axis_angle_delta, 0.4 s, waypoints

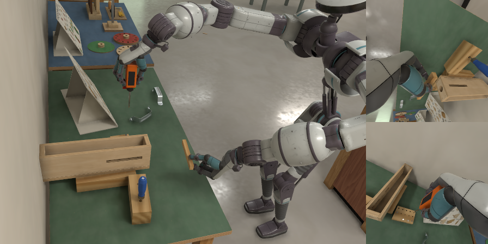R 991 25 1169, -2 0 -100, 100 -7 -2, 36, tips 22 31 153, 31 86 155, 6 87 155. L 779 316 969, 78 -62 -7, 10 1 99, 6, tips 22 -40 153, 24 -76 155, 9 -56 79. Base. Camera 1193 1219 1888, -29 -75 -60, -96 26 13

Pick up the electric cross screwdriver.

right position: 2.0 5.6 -9.0; rotation: -0.09 0.01 1.00 5.9; gripper: 2.1; thumb: 0.6 3.7 -1.3; index: -0.1 -2.7 -0.9; middle: 0.0 -1.3 -0.5
left position: 5.5 -8.5 -0.1; rotation: -0.02 0.15 0.99 4.2; gripper: 0.0; thumb: 0.3 -2.0 -0.6; index: 0.3 2.0 -0.7; middle: 0.0 0.0 0.0
base: 0.0 0.0 0.0
